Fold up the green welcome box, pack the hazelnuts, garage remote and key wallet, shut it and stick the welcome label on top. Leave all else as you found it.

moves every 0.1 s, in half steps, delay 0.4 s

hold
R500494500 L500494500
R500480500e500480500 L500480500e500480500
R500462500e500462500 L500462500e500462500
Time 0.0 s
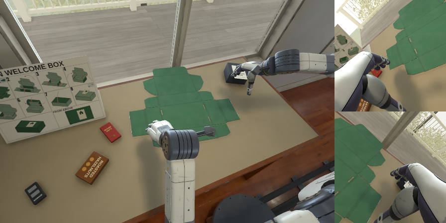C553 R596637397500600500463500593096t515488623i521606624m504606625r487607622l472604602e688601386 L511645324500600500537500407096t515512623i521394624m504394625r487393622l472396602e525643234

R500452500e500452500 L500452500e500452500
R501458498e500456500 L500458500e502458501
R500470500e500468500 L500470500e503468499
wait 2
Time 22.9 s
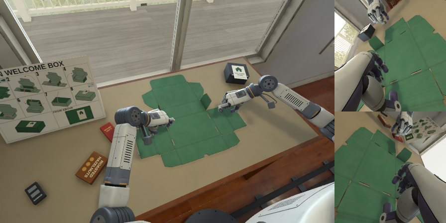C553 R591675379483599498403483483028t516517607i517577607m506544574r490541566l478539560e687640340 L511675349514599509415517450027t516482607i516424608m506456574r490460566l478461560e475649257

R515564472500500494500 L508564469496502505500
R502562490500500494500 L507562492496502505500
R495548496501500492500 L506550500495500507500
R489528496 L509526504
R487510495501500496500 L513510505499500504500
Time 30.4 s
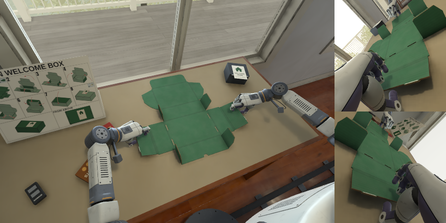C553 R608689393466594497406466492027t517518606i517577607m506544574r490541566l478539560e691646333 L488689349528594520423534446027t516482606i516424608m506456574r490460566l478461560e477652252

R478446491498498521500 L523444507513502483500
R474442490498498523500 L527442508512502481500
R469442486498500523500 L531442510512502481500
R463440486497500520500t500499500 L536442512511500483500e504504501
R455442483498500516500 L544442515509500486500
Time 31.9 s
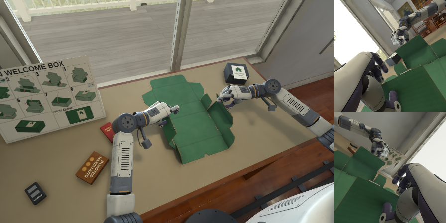C553 R573659380440579493421439491028t516517607i517577607m506544574r490541566l478539560e682649337 L523659362550580534434560455027t516482607i516424608m506456574r490460566l478461560e483657259

R569500522504490474500 L433500474487510523500
R596504535504490467500 L404504465482510530500
R594512534505492465500t500499500e537448516 L407514464481510531500t501501500
R590522533505494464500e533450515 L410522467481506531500
R583522530505496464500 L417522470481504531500
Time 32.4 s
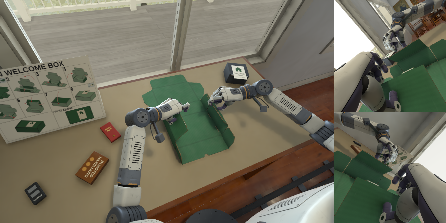C553 R572660379449586493415449488027t516518606i517577607m506544574r490541566l478539560e680646341 L525659362543586528427551454027t516482606i516424608m506456574r490460566l478461560e482654263

R566500523506498468500 L434498477483502528500t499500500
R549474519506498474500 L451474483487502523500t499500500
R528472511504498484500 L472472489492500514500
hold
L498498499
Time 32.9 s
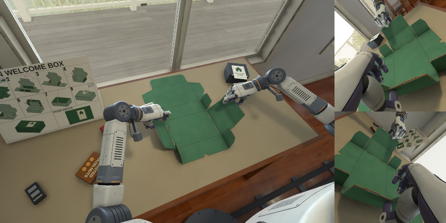C553 R593663387476597495405476482027t516518606i517577607m506544574r490541566l478539560e687635344 L503663354521597512415524452028t517483606i516424608m506456574r490460566l478461560e473644262

hold
hold
R501496487t500504500i500495500 L510496502499504504500t501495500i501505500
R504494474501498498500 L522490504497508507500
R506488451501496496500i500495500 L544480508494514515500i501505500
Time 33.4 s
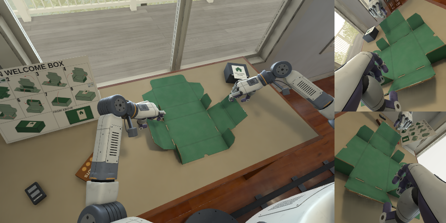C553 R597660389483598497403483481027t516518606i517577607m506544574r490541566l478539560e688631345 L499660353515599509414517452028t516483606i516424608m506456574r490460566l478461560e471640263

R508486430500492494500t501503500i501495500 L561478513491518518500t500498500i500505500
R502492417500492494500 L579486517491520518500i500504500e519480563
R492504414501490492500t500499500i500499500 L588504523492516514500t500502500i500501500
R480518413502488488500t500504499i501494498m500500499r500500499l501500499 L594528530496510509500t500496499i501506498m500500499r500500499l501500499
R471530414503488486500t500503500i500499500m500500501r500499500l501500500 L599546534t500496500i500501500m500500501r500500501l501500500
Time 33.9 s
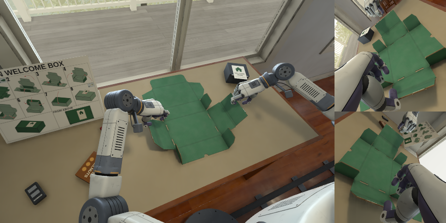C553 R598658380485599497404485478021t516522606i517571607m506544574r490541566l478539560e692630343 L506657354507600504409508459020t517478606i517429608m506456574r490460566l478461560e473638270

R470536422503490486500 L594562534499500502500t500495499i501505499m500500499r500500499l500500499
R470536433502490488500t501505499i501495499m500500499r500500499l500500499 L588570532t501490497i502509497m500500497r500500497l500500498
R476534452504492491500t501500500i500500501m500499500r499500500l499500500 L574580526t501500500i500499500m500500501r500500501l500500501
R481534467502496494500i499501500m500499500l500500501 L559586520i499496501m500500501r500500501
R486532482t500498501i499504501m500500501r500500501l500500501 L543594516m500500502r500500502l500500502
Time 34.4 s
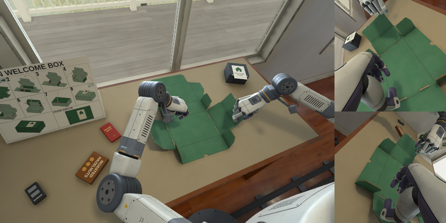C553 R594663359495600499405495469015t517526606i518567607m506544574r490540566l479539559e693632341 L529664361500600500406500466014t517474606i517434607m506457574r490460566l479461559e482640282

R486530491 L532592512
R493524497 L519580507
R496520499 L511564504
R500516500 L504552501
R500514500 L503544499t499500500
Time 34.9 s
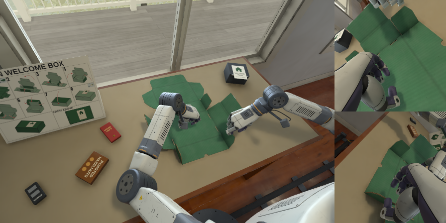C553 R590671351500600501406500466014t517526606i517568608m506543574r490540566l479539560e689636342 L543685366499600500406499466014t518474606i517433607m506457574r490460566l478461560e492649286

R499510502 L499536497500500500500
hold
Lt500498501i500501501m500500499r500500499l501500499
Lt500496501i500503501m500500497r500500497l501500497
Lt501494500i501505500
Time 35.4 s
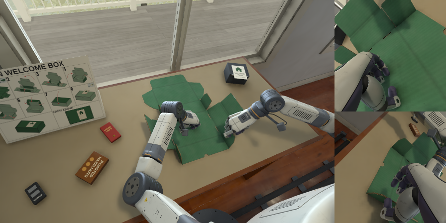C553 R589674350500600501406500466015t517526607i517568608m506543574r490540566l479539560e689637341 L544694367500600502406500465013t517473604i518434605m506457574r490460566l478461560e495652285

R499500504 Lm500500497r500500497
Li500504501m500500497r500500497l501500497
R497500507 Lt501499502i500501502m500500497
Lt500501503i499500503m500500497r500500497
Lt500502503i499499503m500500497r500500497l500499498
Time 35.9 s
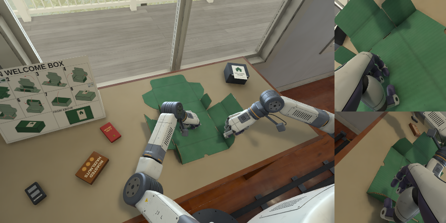C553 R589675351500600501406500466015t517526607i517568608m506543574r490540566l479539560e689638341 L545694367500600502406501465008t517469603i518436604m506457571r490460563l479461557e495652285

Lt500503503m500499498r500499498
Lt500504504i499498504m500499500r500498500l500499500
Lm500500502r500499502l500500501
R497512503t500505500i500495500 Lt500504504i499497504m500501503r500500503l500500502
R497528503 Lm500501503l500501502
R499534504 Lt500505503m500500503r500500502l500501502
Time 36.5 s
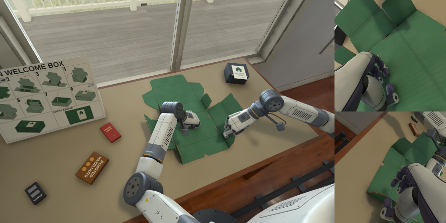C553 R589674351500600501406500466015t517526607i517568608m506543574r490540566l479539560e688637341 L545694367501600502406501465007t517468602i518436604m506456566r490459559l479460554e495652285

R499524504i501495500 Lr500500502l500500502
R499512504t500501500i501495500 Lm500500502
R497508503t500497500i501495500
Ri500495500 Lr500500501l501500501
R499504504i500495500 Lm500500501
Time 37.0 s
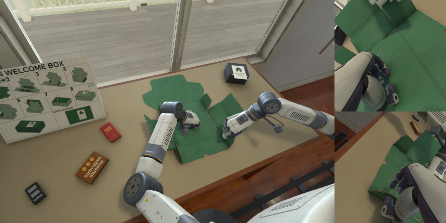C553 R589679351500600501406500466007t517531607i518563608m506543574r490540566l479539560e688639340 L545694367501600502406501465007t517469603i518436604m506457571r490459563l478461557e495652285

R499504504i500495500
Rt500499500i501495500
R499506504t500502499i500499499
Rt501506498i501497497m500500498r500500498l500500498
R494498510t500505500i500498500m500501500r499500500l501500500e495492509
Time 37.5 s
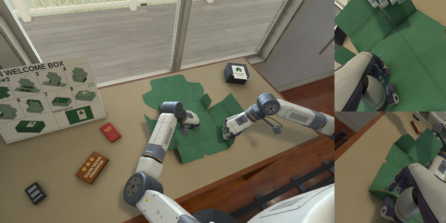C553 R589680351500600501406500466006t517528607i519555608m506543574r490540566l479539560e688639340 L545694367501600502406501465007t517469603i518436604m506457572r490459564l479460558e495652285

R486486527t500504501m500500501r499500500
R480480542t500504501m500500501r500500501l500500501
R478484547t500505500
R477490549t500505500
R476496551t500501499i501498499
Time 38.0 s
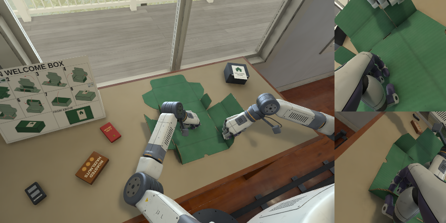C553 R588679353500600501406500466000t518533606i519552608m506544574r490540566l479539559e687639341 L545694367501600502406501465007t517469603i518436604m506457572r491459564l479460558e495652285

R478502552t500504497i501494496m500500498r500500498l501500498
R481510550t501507495i502491494m500500497r500500497
R481518549t501509495i502492495m500500497r500500497l501500497
R482524547m500500497r500500497l501500497
R483530545t501509496m500500497r500500497
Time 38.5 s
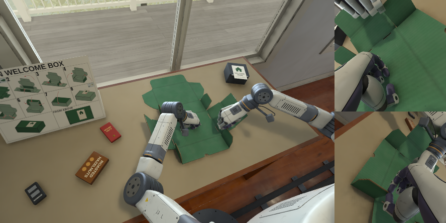C553 R583677364500600501406500466000t518537606i520550607m506544574r490540566l479539559e679638346 L545694367501600502406501465007t517469603i518436604m506457572r491459564l479460558e495652285

R484534543m500500497r500500497l500500498
R487530534m500500497r500500497l500500498
R493518519t501507497i501495497m500500497r500500497l500500498
Rt500501500i500500499m500500497l500501498
Ri500501500m500500497r500501498l500501498
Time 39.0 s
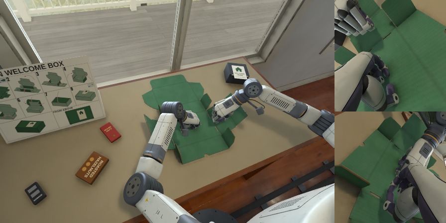C553 R579682375500600500406500466000t518538605i520549607m507544569r490540561l479539555e672640348 L545694367501600502406501465007t517469603i518436604m506457572r491459564l479460558e495652285

Rm500501499r500502500l500501499
Rt500501499m500500501l500501501
Rm500500502r499501502l500500502
Rm500500502
R497504503m500500502
hold
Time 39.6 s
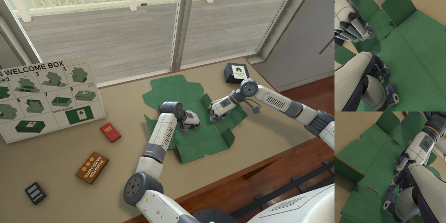C553 R578684377500600501406500466000t518538606i519551607m507544566r490541559l478541553e670641348 L545694367501600502406501465007t517469603i518436604m506457572r490459564l479460558e495652285

hold
R499504502
Rt500502499i500498499
Rt500502500
R499496502t500498500i500503500m500500502r500500502l501500501
R501486498t500493502i499511501r500499504l500500502
R504470491t500489501i498516501r500499505
R506460483t500490501i498514501m500500502r500499504l500500502
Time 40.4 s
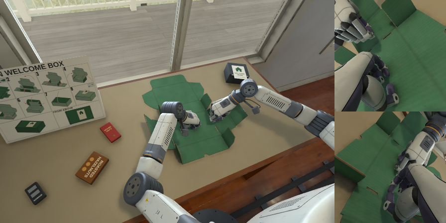C553 R578684376500600501406500466000t518538605i519550607m507544568r490541560l478540554e670641348 L545694367501600502406501465007t517469603i518436604m506457572r491459564l479460558e495652285

R509456476i499508500m499500505
R512462468l500500502
R516472459r500500501
R521484450m500500501
R523490447l501499501
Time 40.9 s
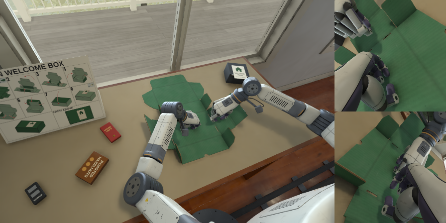C553 R579678373500600501406500466012t517528607i517566608m507544570r490540565l478540557e673639349 L545694367501600502406501465007t517469603i518436604m506457572r491459564l479460558e495652285

R523494445
R523502447
R521510452e535494481
R516524463498498499500l500500501
R509536476
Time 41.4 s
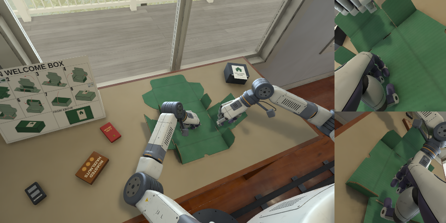C553 R584671361500600501406500466014t518526607i518568608m506544574r490540566l478540559e682637345 L545694367501600502406501465007t517469603i518436604m506457572r491459564l479460558e495652285

R504544489
R499544497
R499530504
R497514503
hold
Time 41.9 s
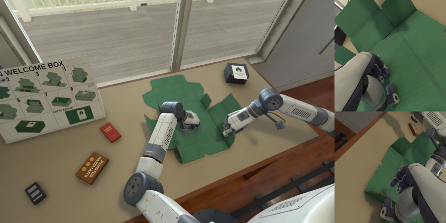C553 R589676351500600501406500465014t518526607i518568608m506544574r490540566l478539560e688638341 L545694367501600502406501465007t517469603i518436604m506457572r491459564l479460558e495652285

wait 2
R499502504t500505500i500495500
hold
Ri500495500
Ri501495500
Ri501495500
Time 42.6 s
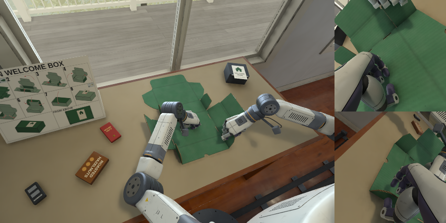C553 R589681351500600501406500465014t518526607i518568608m506544574r490540566l478539560e688639340 L545694367501600502406501465007t517469603i518436604m506457572r491459564l479460558e495652285

Rt500502500i501495500
Rt500503500i500495500
Rt500504500i500495500
Rt500504499i500495499
Ri501494499
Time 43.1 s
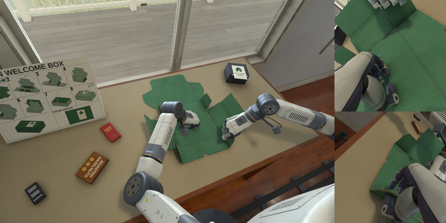C553 R589681351500600501406500465005t518531607i518560608m506543574r490540566l478539560e688639340 L545694367501600502406501465007t517469603i518436604m506457572r491459564l479460558e495652285

Rt500500499i500498499r500500499l501500499
Rt501503497i501497497m500500498r500500498l501500498
Rt501507495i501495495m500500497r500500497l501500497
Rt501509494i502493495m500500497r500500497
Ri501494497m500500497r500500497l500500497
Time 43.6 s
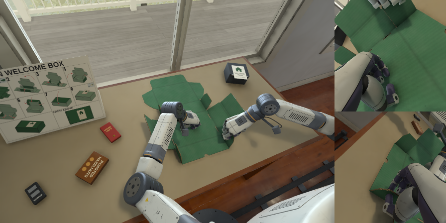C553 R589681351500600501406500465000t517535607i519553608m506544574r490540566l478539560e688639340 L545694367501600502406501465007t517469603i518436604m506457572r491459564l479460558e495652285

R499504504t501510496i501492497m500500497r500500497
Rm500500497r500500497l500500498
R499506504t501511495m500500497r500500497l501501498
R499508504m500500497l501501498
Rm500500497r500501497l500501498
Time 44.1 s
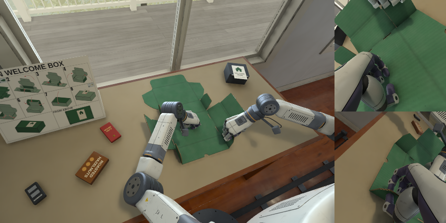C553 R589681351500600500406500465000t518536605i520551605m506545571r490540562l479540556e688639340 L545694367501600502406501465007t517469603i518436604m506457572r491459564l479460558e495652285

hold
Rm500500497l500501498
hold
Rm500500497r500501499
R500508506
R499506508
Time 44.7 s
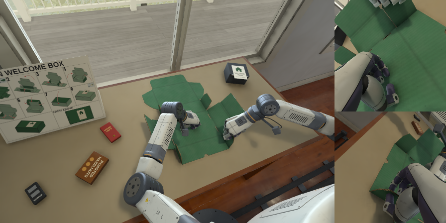C553 R589681351499600501406500465000t518536606i519551606m506545566r490540558l478541552e688639340 L545694367501600502406501465007t517469603i518436604m506457572r490459564l479460558e495652285

R494500517r500501499
R487492527
R483488538
R481488544
R479492550
R477496555
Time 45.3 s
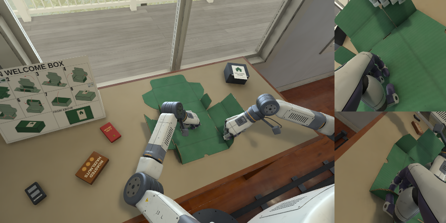C553 R588680352499600500406500465000t518536606i519551606m506545563r490542556l479542551e687639341 L545694367501600502406501465007t517469603i518436604m506457572r491459564l479460558e495652285

R475504559
R477510560t500509495i502491494r499501499
R478518558
R480524557
R480530552
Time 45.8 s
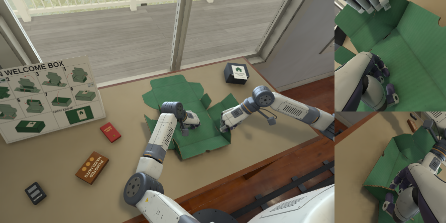C553 R584677361500600500406500465000t519537606i519551607m506545563r490542556l479542551e680639345 L545694367501600502406501465007t517469603i518436604m506457572r491459564l479460558e495652285

R482536547
R488528532
R495516518
hold
hold
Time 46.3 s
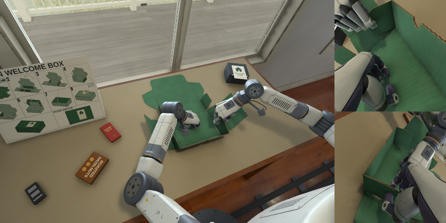C553 R579681373500600500406500465000t520537606i519551607m506545563r490543556l478542551e672641348 L545694367501600502406501465007t517469603i518436604m506457572r491459564l479460558e495652285

hold
R501498498t498506497i501495496
R504488491t500501500i500499500
R506478485t500498500i500502500
R503472486t501496500i500504500
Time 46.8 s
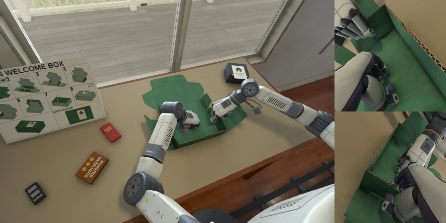C553 R579683375500600500406500465000t520536606i519551607m506545562r490543556l478542551e671641348 L545694367501600502406501465007t517469603i518436604m506457572r491459564l479460558e495652285

R502460490t500492500i499512500m500500501r500499501l500499501
R501450498t498489500i498516501m500499505r500499502l500498504
R495448518500500500500t498493501i498512501m500498507r500500505l500499503
R489454539502500501500t498497500m500499508r500499504l501499506
R479462567504500501500m500500506r500499507l501499504e467474526
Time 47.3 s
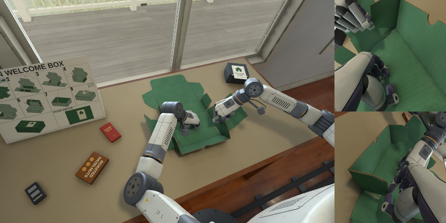C553 R580677371500600501406500465003t520533606i519555607m506545563r490542556l478541551e674639348 L545694367501600502406501465007t517469603i518436604m506457572r491459564l479460558e495652285

R473472588506500502500t499501500m500501504l501499504e452474529
R468486601506500502500r500499504e439476530
R467500603506500502500r500500502l500500502
R464512606506500502500m500500501l500500501
R462522603506500502500
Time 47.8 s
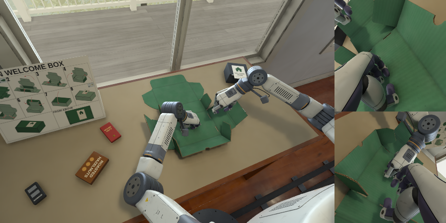C553 R577666382499600503406500465014t518526606i517567608m506543573r490541564l479539558e668633353 L545694367501600502406501465007t517469603i518436604m506457572r491459564l479460558e495652285

R467534586506500500500
R475542565
R486542542
R493536525
R496522511
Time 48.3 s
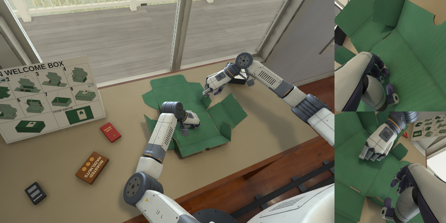C553 R569668406497600507406500465014t517527606i517568608m506544574r490540566l478539560e649629359 L545694367501600502406501465007t517469603i518436604m506457572r491459564l479460558e495652285

hold
R499504504
hold
hold
hold
